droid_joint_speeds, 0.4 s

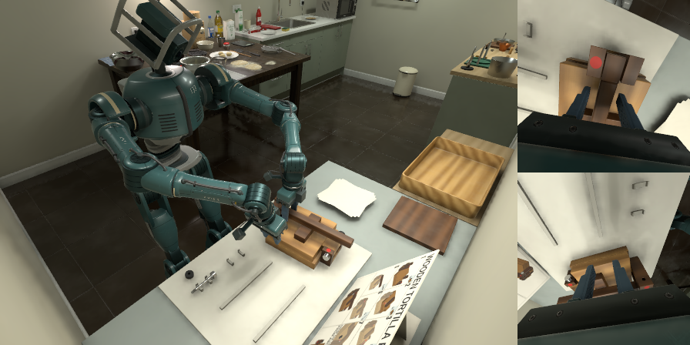R joints 88 15 -98 51 111 -73 -61, 604 -63 138, -2 33 -94, -100 -5 0, 32. L joints 80 17 -86 66 -99 87 -125, 560 85 102, 0 -1 -100, -11 99 -1, 48. Torso joints 467. Base. Camera 988 -548 824, -54 60 -59, 74 67 1

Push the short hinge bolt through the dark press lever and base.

[0.00, 0.00, 0.00, 0.00, 0.00, 0.00, 0.00, 0.71, 0.03, 0.02, 0.01, 0.03, 0.02, 0.03, 0.01, 0.56, 0.000, 0.000, 0.000, 0.000]
